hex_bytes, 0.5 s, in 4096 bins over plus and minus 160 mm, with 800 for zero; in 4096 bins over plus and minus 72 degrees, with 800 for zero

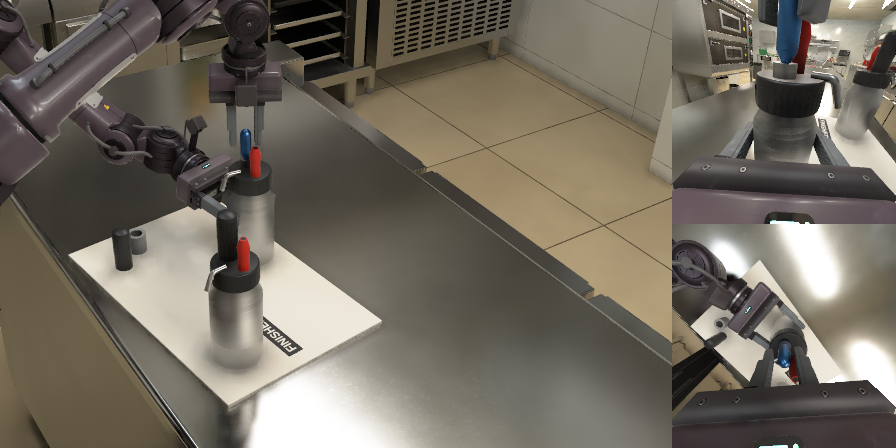R -116 787 1398, 0 100 1, 99 0 14, 28. L -108 914 1383, 77 14 -62, -63 0 -78, 76. Base. Camera 1890, 2 56 83, 100 -4 0

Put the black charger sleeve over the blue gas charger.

7CA69D57A8037FE6F4BE080080080080080080063F800800800
